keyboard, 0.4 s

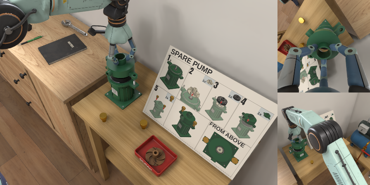R -79 620 719, -1 100 -1, 49 1 87, 36, tips 0 -26 146, 22 13 146, -22 13 146. Camera 1625, -1 75 66, 100 2 0

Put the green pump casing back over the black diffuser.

> a1 f13 w7 x15
